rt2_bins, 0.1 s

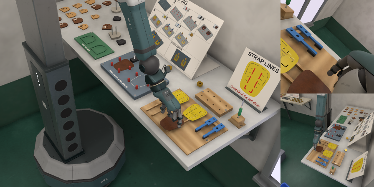R 141 -632 865, 5 -1 -100, 3 -100 1, 57, tips 15 -2 125, 15 96 126, 6 44 74. Base. Camera -506 -1285 1823, 44 59 -67, 81 -59 2

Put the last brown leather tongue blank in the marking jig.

0 128 128 128 128 128 128 106 128 128 128 128 128 128 128 128 128 128 128 128
